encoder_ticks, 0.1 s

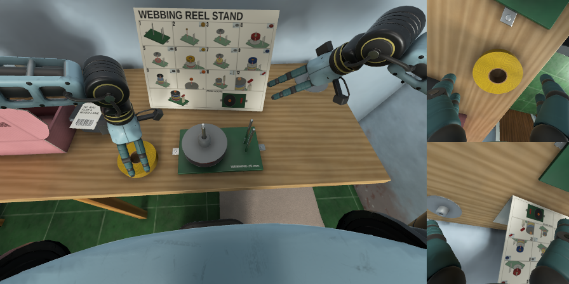R joints 68 80 -61 123 -102 70 116, 495 -287 953, 50 16 -85, -30 95 0, 112, tips 18 -94 113, 19 93 114, -19 94 113, -19 -92 115. L joints 118 48 -123 126 -81 81 -90, 364 197 876, -6 17 -98, -94 -33 0, 112, tips 19 75 127, 19 -74 126, -19 -75 127, -19 74 127. Torso joints 622. Base. Camera 119 -6 1305, 49 -4 -87, -9 -100 0
2821,2960,1359,3449,884,2843,3371,112,18,-94,113,19,93,114,-19,94,113,-19,-92,115,3386,2597,654,3481,1124,2968,1029,112,19,75,127,19,-74,126,-19,-75,127,-19,74,127,622,0,0,2048

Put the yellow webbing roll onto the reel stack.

2821,2959,1359,3449,884,2844,3371,112,18,-94,113,19,95,113,-19,94,113,-19,-95,112,3372,2596,643,3480,1106,2955,1034,112,19,75,126,19,-75,126,-19,-75,127,-19,75,126,622,0,0,2048
